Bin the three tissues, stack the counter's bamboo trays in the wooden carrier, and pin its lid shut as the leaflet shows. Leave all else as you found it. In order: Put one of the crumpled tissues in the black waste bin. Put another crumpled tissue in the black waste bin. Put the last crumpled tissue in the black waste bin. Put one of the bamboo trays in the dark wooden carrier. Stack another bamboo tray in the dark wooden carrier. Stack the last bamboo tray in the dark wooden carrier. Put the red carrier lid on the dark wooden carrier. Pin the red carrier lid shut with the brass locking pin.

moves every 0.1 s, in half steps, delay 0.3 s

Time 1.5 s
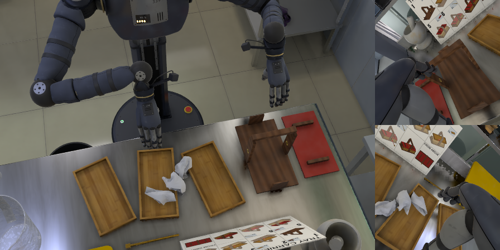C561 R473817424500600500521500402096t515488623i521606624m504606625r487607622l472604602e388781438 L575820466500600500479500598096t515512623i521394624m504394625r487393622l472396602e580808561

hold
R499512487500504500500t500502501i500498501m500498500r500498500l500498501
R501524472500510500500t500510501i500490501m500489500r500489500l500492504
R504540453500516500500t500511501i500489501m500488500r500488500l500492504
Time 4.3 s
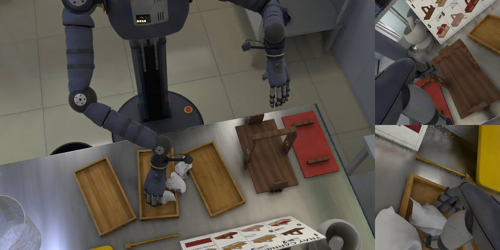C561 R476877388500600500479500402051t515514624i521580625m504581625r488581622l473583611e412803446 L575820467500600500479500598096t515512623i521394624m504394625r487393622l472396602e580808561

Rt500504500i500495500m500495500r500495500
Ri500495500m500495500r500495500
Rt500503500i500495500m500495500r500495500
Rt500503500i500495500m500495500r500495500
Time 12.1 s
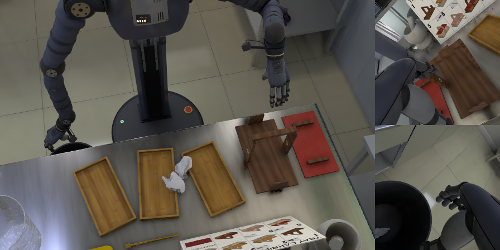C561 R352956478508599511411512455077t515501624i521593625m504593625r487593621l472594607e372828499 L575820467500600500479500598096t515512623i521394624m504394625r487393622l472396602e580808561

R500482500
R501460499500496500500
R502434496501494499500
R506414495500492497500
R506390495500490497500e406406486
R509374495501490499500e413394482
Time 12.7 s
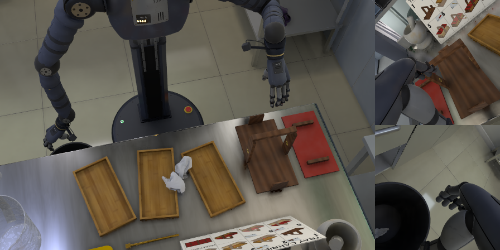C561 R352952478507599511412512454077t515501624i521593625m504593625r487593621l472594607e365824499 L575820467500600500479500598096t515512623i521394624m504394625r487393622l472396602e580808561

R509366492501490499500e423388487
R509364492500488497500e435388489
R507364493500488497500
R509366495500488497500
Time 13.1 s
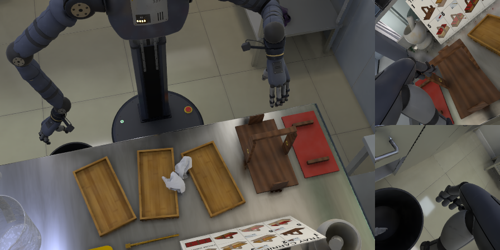C561 R353929477507599512415512448077t515501624i521593625m504593625r487594621l472594607e345805496 L575820467500600500479500598096t515512623i521394624m504394625r487393622l472396602e580808561

R513366491500488497500
R518366487501486499500
R535374476501486499500
R558386466500484497500
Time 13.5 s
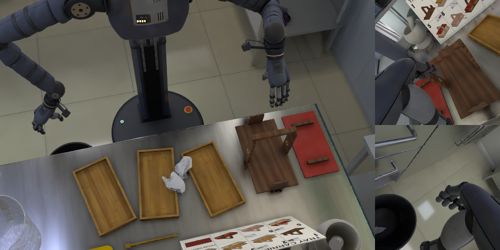C561 R354900475506599513420513441077t515501624i521593625m504593625r487594621l472594607e333780495 L575820467500600500479500598096t515512623i521394624m504394625r487393622l472396602e580808561

R581410453499482499500
R599434442497482500500
R611458437496482498500
R616476432496484498500
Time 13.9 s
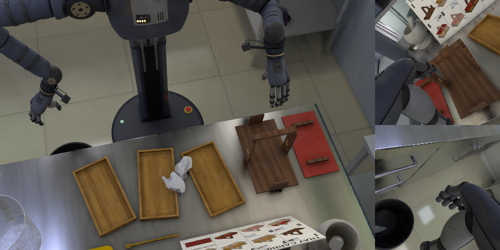C561 R362873471506599514427514433077t515501624i521593625m504593625r487594621l472594607e330760495 L575820467500600500479500598096t515512623i521394624m504394625r487393622l472396602e580808561

R618486430496484498500
R619488432496484498500e553614449
R619488432496484501500e565606438
R619488432496484501500e578598434
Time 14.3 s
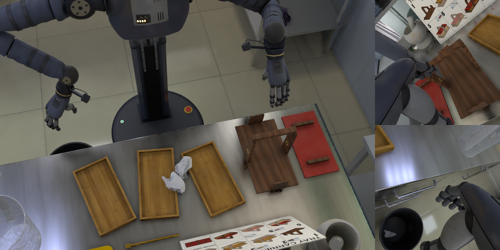C561 R385863458504599512436512424077t515501624i521593625m504593625r487594621l472594607e332771491 L575820467500600500479500598096t515512623i521394624m504394625r487393622l472396602e580808561

R619490435494484500500e587584435
R619490435494484500500
R618488433494484500500
R618488433496484498500
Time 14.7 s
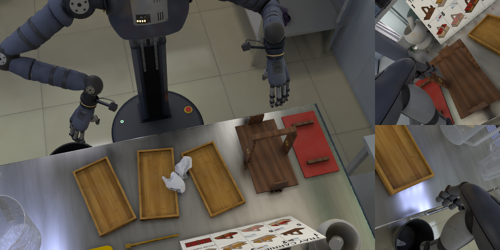C561 R410860443502599510445509417077t515501624i521593625m504593625r487594621l472594607e346794479 L575820467500600500479500598096t515512623i521394624m504394625r487393622l472396602e580808561

R616488435496484498500e603526438
R616488435494484500500e605514440
R616488435494484500500e606506447
R616488435494486500500e607500454
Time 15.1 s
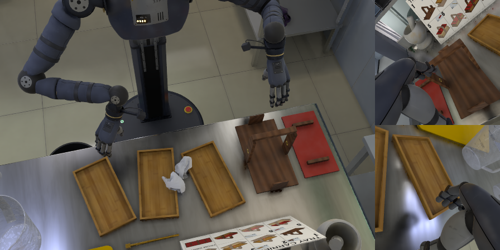C561 R436858429501600507456507410077t515501624i521593625m504593625r487594621l472594607e367807465 L575820467500600500479500598096t515512623i521394624m504394625r487393622l472396602e580808561

R616488435494486500500e608492458
R616488435494484500500e606486465
R609488439496484498500e599482472
R596492445496488498500e590480480
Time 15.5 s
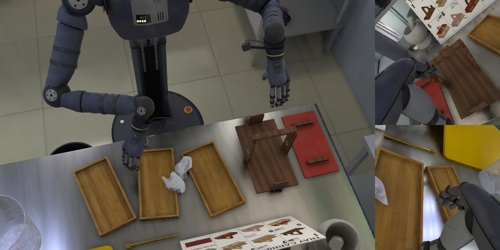C561 R461855414500600504467504406077t515501624i521593625m504593625r487594621l472594607e390809453 L575820467500600500479500598096t515512623i521394624m504394625r487393622l472396602e580808561

R565506462496492498500
R535520479496494498500
R512520492
R501510499
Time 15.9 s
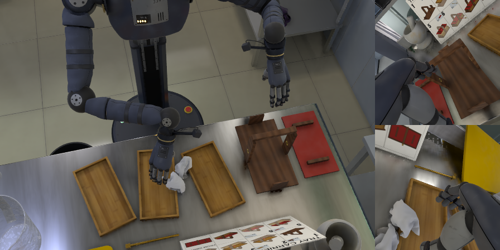C561 R482853402500600502476502403077t515501624i521593625m504593625r487594621l472594607e412805447 L575820467500600500479500598096t515512623i521394624m504394625r487393622l472396602e580808561

hold
hold
R500510500500492500500t500504500i500497500m500497500r500497500l500498501
R500520503500482500500t500507500i500494500m500495500r500494500l500496502
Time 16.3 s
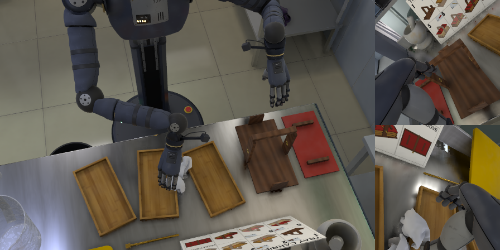C561 R490856398500600500480500402077t515501624i521593625m504593625r487594621l472594607e417805447 L575820467500600500479500598096t515512623i521394624m504394625r487393622l472396602e580808561

R497534506500472500500m500495500
R497546506500466500500t500506500i500494500m500495500r500494500l500496501
R498556504500474500500t500506500i500494500m500495500r500494500l500494500
R500558503501486499500i500494500m500495500r500495500
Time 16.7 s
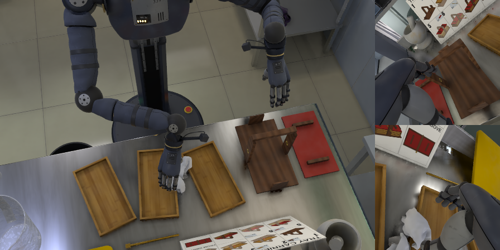C561 R490858398500600500486500401072t515504624i521590625m504590625r487591621l472592608e416806447 L575820467500600500479500598096t515512623i521394624m504394625r487393622l472396602e580808561

R500552503501494499500t500505500i500495500m500495500r500495500l500495500e502510509
R500538500t500504500i500495500m500495500r500495500l500495500
R500520500t500504500i500495500m500495500r500495500l500494500
Rt500504500i500495500m500495500r500495500l500495500
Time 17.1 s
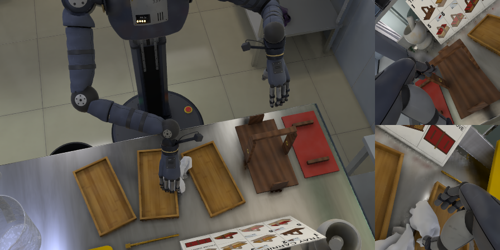C561 R490869399500600500504500400057t515511624i521583625m504584625r487583621l472585609e412809450 L575820467500600500479500598096t515512623i521394624m504394625r487393622l472396602e580808561

R500500500t500504500i500495500m500495500r500495500l500495500
Rt500504500i500495500m500495500r500495500l500494500
Rt500504500i500495500m500495500r500495500
Rt500504500i500496500m500495500r500495500l500495500
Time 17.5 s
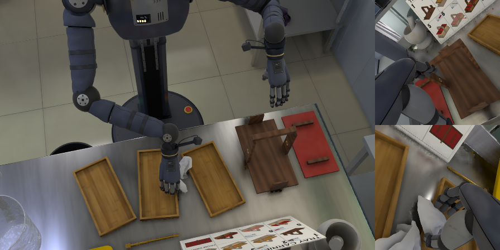C561 R490875399500600501505501400047t515515624i521577625m504578625r487578621l472578609e413810451 L575820467500600500479500598096t515512623i521394624m504394625r487393622l472396602e580808561

Ri500495500m500495500r500496500l500495500
Rt500504500i500496500m500495500r500496500l500495500
Rt500504500i500496500m500495500r500496500l501495500
Rt500504500i500495500m500495500r500496500l501495500
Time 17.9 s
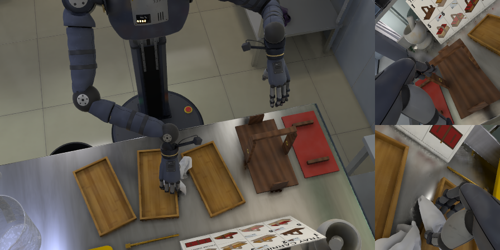C561 R490875399500600500505500400036t515520624i521571625m504572625r487571621l472572609e413810451 L575820467500600500479500598096t515512623i521394624m504394625r487393622l472396602e580808561

Rt500504500m500495500r500496500l500495500
Rt500504500i500495500m500495500r500496500l500495500
Rt500504500i500495500m500495500r500496500l500495500
Rt500504500i500495500m500495500r500496500l500495500
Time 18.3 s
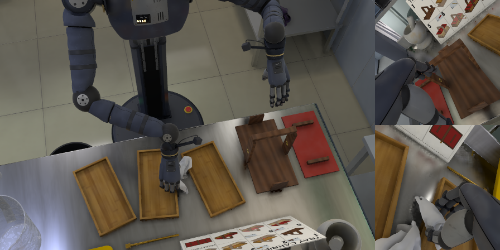C561 R490875399500600500505500400026t515524624i521566625m504566625r487566621l473566609e413810451 L575820467500600500479500598096t515512623i521394624m504394625r487393622l472396602e580808561

Rt500504500i500495500m500495500r500496500l500495500
Rt500505500i500495500m500495500r500496500l500495500
Rt499505500i500495500m500495500r500496500l500495500
Rt499505500i500495500m500495500r500495500l500495500
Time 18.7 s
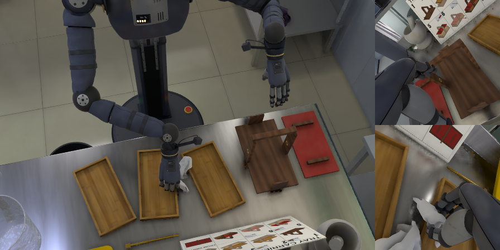C561 R490875399500600500505500400017t515528624i521560625m504560625r487562621l472560609e413810451 L575820467500600500479500598096t515512623i521394624m504394625r487393622l472396602e580808561

Rt500505500i500494500m500495500r500495500l500495500
R500496500t500505500i500494499m500495500r500495500l500495500
R500480500t500505500i500494499m500495500r500495500
R500460500t500505500m500496500r500495500
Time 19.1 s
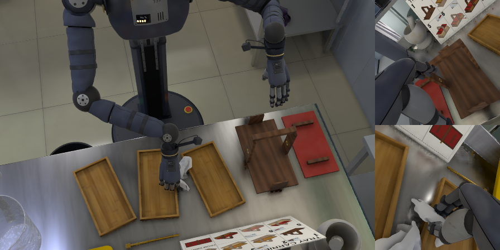C561 R490875399500600500505500400005t515534624i521554626m504554625r487557621l472554609e413810451 L575820467500600500479500598096t515512623i521394624m504394625r487393622l472396602e580808561

R497432500t500506500r500495500
R490410504t500505499i500498499e477472478
R464410520500506500500t502518494i499491497m500495498e456474481
R432428538503512500500t504530487i498484493m501492496e434484493
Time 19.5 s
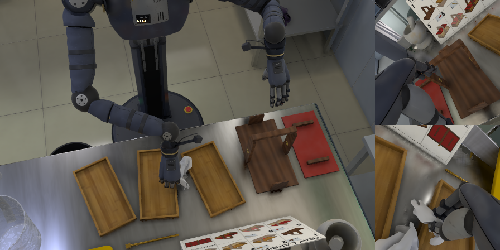C561 R490870399500600500505500400000t515537625i521550625m504548626r487550622l472549609e412809450 L575820467500600500479500598096t515512623i521394624m504394625r487393622l472396602e580808561

R403464554504518502500t505538481i497480490m501490494e414500513
R387498563506522500500e404510528
R379514567506524500500e398512539
R378516568507524502500e399506546
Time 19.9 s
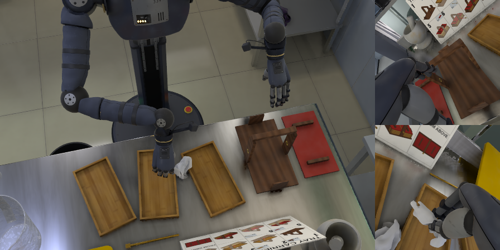C561 R482853403500600500501500400000t515538625i521549625m504547626r487547621l472549609e402804446 L575820467500600500479500598096t515512623i521394624m504394625r487393622l472396602e580808561

R379516569507524502500e398498552
R379518569504522502500e400490556
R378518568504522502500e400480559
R378516568506524500500
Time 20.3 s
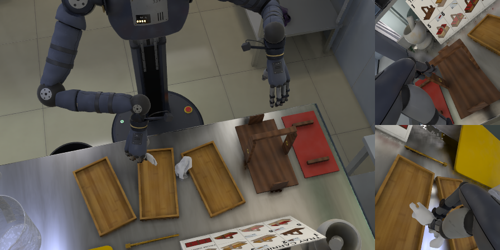C561 R457853417501600504484504401000t516539625i522550625m508548626r487547621l472549609e381806454 L575820467500600500479500598096t515512623i521394624m504394625r487393622l472396602e580808561

R378516568507524502500
R378516568507524502500
R379514567506522500500
R381514568506522500500
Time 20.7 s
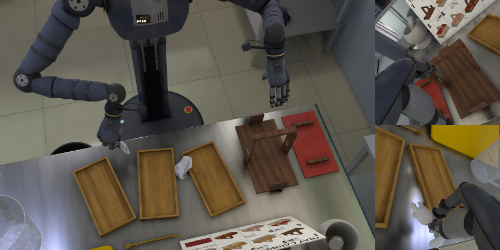C561 R432856432502600506468506406000t516539625i522550625m508548626r487547621l472549609e359802467 L575820467500600500479500598096t515512623i521394624m504394625r487393622l472396602e580808561

R382514567504522502500
R381514565504524502500
R379516567506524500500
R381518565506522500500
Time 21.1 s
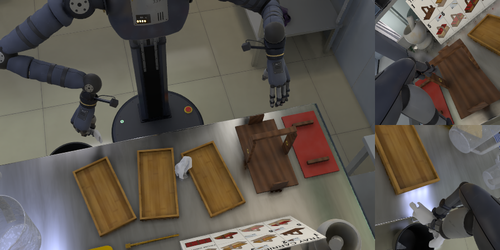C561 R405860446503599510452510413000t516539625i522550626m508548626r487547621l472549609e340787482 L575820467500600500479500598096t515512623i521394624m504394625r487393622l472396602e580808561

R385530564506522500500
R391546561504524502500
R405572554503524500500
R423598543503522500500
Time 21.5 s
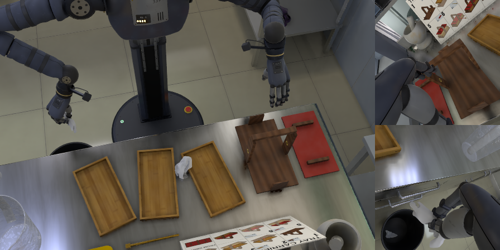C561 R380863461505599512438513422000t516539625i522550626m508548626r487547621l472549609e331765493 L575820467500600500479500598096t515512623i521394624m504394625r487393622l472396602e580808561

R448618532501518501500
R469628520500516503500
R484634512500514503500e527614494
R491634508500512503500e537614493
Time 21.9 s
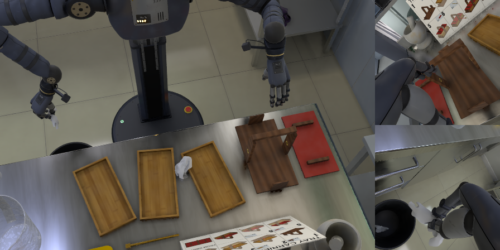C561 R359878472507599514426514435000t516539625i522550626m508548626r487547621l472549609e330762495 L575820467500600500479500598096t515512623i521394624m504394625r487393622l472396602e580808561

R494634503499512501500e547614498
R493636507500512503500e556614505
R491636508500512503500e569612510
R491632508499512501500e582610512
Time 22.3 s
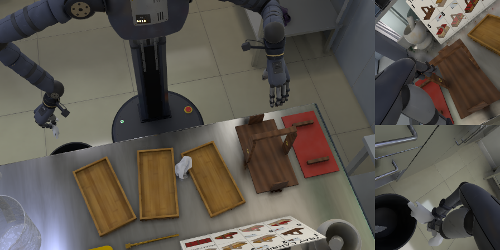C561 R354907475507599513419514443000t516539625i522550626m508548626r487547621l472549609e335786494 L575820467500600500479500598096t515512623i521394624m504394625r487393622l472396602e580808561

R491616505499510501500e586598511
R493600504500508503500
R494578503500508503500
R496556504500506503500
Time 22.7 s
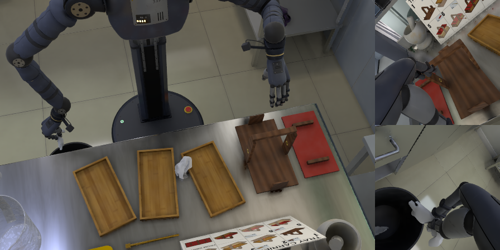C561 R353937477508599512414513450000t516539625i522550626m508548626r487547621l472549609e350810496 L575820467500600500479500598096t515512623i521394624m504394625r487393622l472396602e580808561

R496530501
R497512500
hold
hold
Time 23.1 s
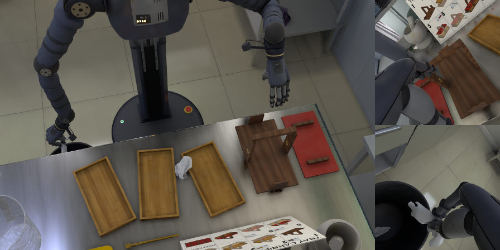C561 R352953478509599512412513455000t516539625i522550626m508548626r487547621l472549609e369826498 L575820467500600500479500598096t515512623i521394624m504394625r487393622l472396602e580808561

R499498499
hold
hold
hold
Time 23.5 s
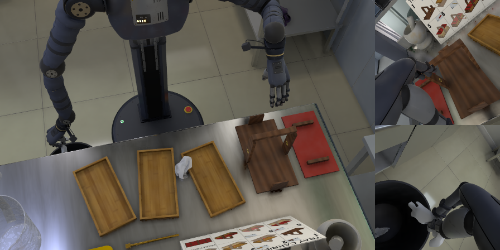C561 R351956478508599512412512455000t516539625i522550626m508548626r487547621l472549609e372828499 L575820467500600500479500598096t515512623i521394624m504394625r487393622l472396602e580808561

Rt502525489i498489495m497497497r499508502l498507502
Rt500494499i500519503m496517501r498523503l496524503
Rt499467500i500535501m499540501r500537502l498537500
Rt500462501i500536500m498541500r499536499l501533498
Rt499466500i499523498m499527498r502523497l502520497
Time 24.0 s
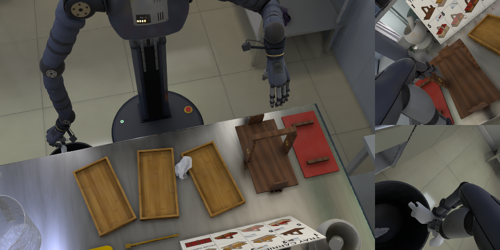C561 R351956478508599512412512455000t516539625i522551626m506549626r487551623l471552610e371828499 L575820467500600500479500598096t515512623i521394624m504394625r487393622l472396602e580808561

Ri499513498m499511498r502512497l502512497
Rt500495499m500504499l503506498
hold
Rr500501500
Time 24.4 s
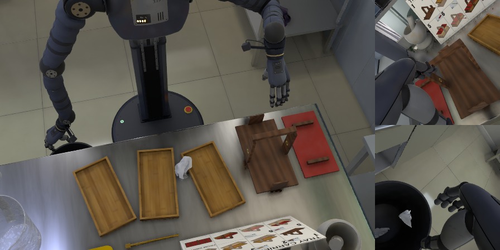C561 R351956478508599512412512455070t515504625i521587626m504590626r486590622l470590609e371828499 L575820467500600500479500598096t515512623i521394624m504394625r487393622l472396602e580808561

hold
hold
hold
hold
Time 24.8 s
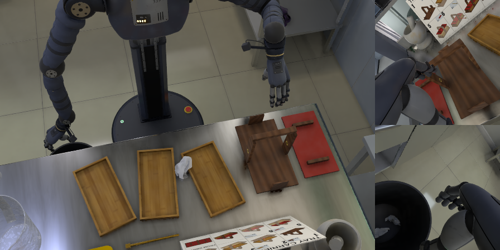C561 R351956478508599512412512455077t515501625i521592626m504593625r488593621l473593608e371828499 L575820467500600500479500598096t515512623i521394624m504394625r487393622l472396602e580808561

hold
hold
R501482501
R501460499500498500500
R502436496500494500500e416442503
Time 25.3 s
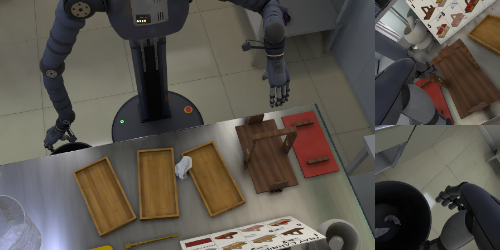C561 R351956478508599512412512455077t515501625i521592626m504593625r488593621l473593608e371828499 L575820467500600500479500598096t515512623i521394624m504394625r487393622l472396602e580808561

R506416495500492497500e409426501
R507392493500490497500e407408493
R509376495501488499500e413396487
R509368495501488499500e423392489
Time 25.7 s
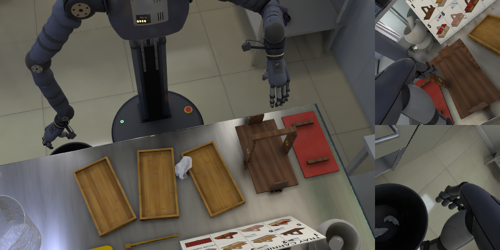C561 R352946477507599512413512453077t515501625i521592626m504593625r488593621l473593608e360820499 L575820467500600500479500598096t515512623i521394624m504394625r487393622l472396602e580808561

R509366495500488497500e434388490
R507366493500488497500
R507366493501488499500
R512368492503488497500
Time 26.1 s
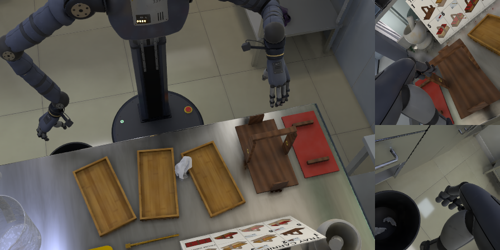C561 R353919476506599513417512446077t515501625i521592626m504593625r488593621l473593608e342799497 L575820467500600500479500598096t515512623i521394624m504394625r487393622l472396602e580808561

R519368491502488496500
R535374482500486497500
R556386473499484499500
R581408464497482500500
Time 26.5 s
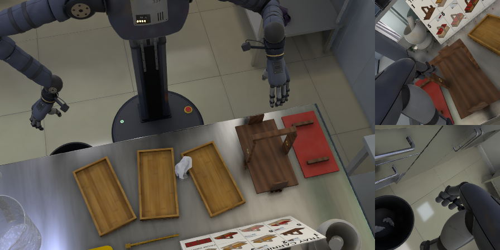C561 R356890474506599514422514439077t515501625i521592626m504593625r488593621l473593608e332775495 L575820467500600500479500598096t515512623i521394624m504394625r487393622l472396602e580808561

R601430459497482500500
R616456452499482499500
R623476448496484498500
R626486448496484498500e536622465
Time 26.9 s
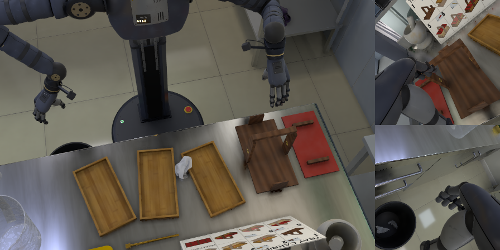C561 R369867469504599513430513430077t515501625i521592626m504593625r488593621l473593608e330759494 L575820467500600500479500598096t515512623i521394624m504394625r487393622l472396602e580808561

R627488449497484500500e553626454
R627488449496484501500e569620445
R625490451494484500500e584606437
R625490451494484500500e592590435
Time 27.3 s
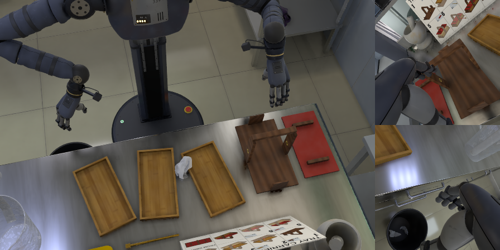C561 R395862458504599511439511421077t515501625i521592626m504593625r488593621l473593608e334778490 L575820467500600500479500598096t515512623i521394624m504394625r487393622l472396602e580808561

R624488449494484500500e602578437
R624488449496484498500e608562437
R624488449497484500500e610548440
R624488449496484501500e613534443
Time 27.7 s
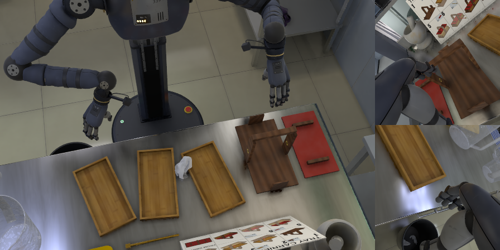C561 R422859447502600508449508414077t515501625i521592626m504593625r488593621l473593608e352801477 L575820467500600500479500598096t515512623i521394624m504394625r487393622l472396602e580808561

R624488452494484500500e613522449
R624488452494484500500e611510453
R623488450496484498500e610500457
R623488450496484498500e608494464
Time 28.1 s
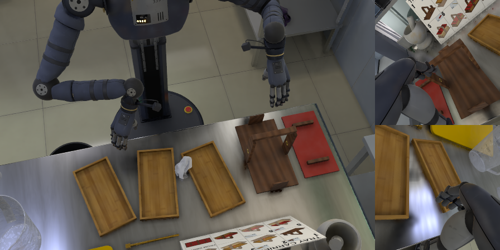C561 R449857436500600506460506409077t515501625i521592626m504593625r488593621l473593608e376812464 L575820467500600500479500598096t515512623i521394624m504394625r487393622l472396602e580808561

R623488450494484500500e608488470
R615488454494486500500e600482476
R601490459496488498500e586480484
R569504472497490497500
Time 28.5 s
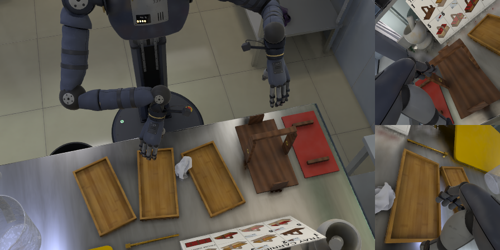C561 R476854425500600503471503404077t515501625i521592626m504593625r488593621l473593608e400813454 L575820467500600500479500598096t515512623i521394624m504394625r487393622l472396602e580808561

R538522485
R512522495499498499500
hold
hold
